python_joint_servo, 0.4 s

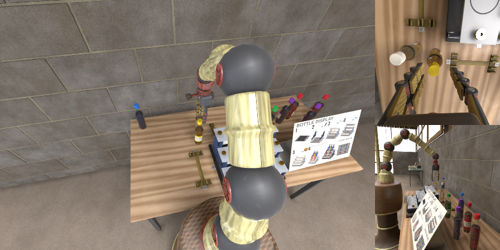R joints 24 13 28 88 0 51 78, 558 -239 1008, 0 0 -100, -98 22 0, 54. Torso joints 227. Base. Camera 44 151 1714, 55 -32 -77, -50 -87 0
arm.servo_j([0.425, 0.223, 0.496, 1.535, -0.003, 0.887, 1.368])
arm.gripper.move(0.054)
torso.move(0.227)
base.move(0.000, 0.000, 0.000)

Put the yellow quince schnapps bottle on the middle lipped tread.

arm.servo_j([0.414, 0.242, 0.497, 1.521, -0.003, 0.882, 1.292])
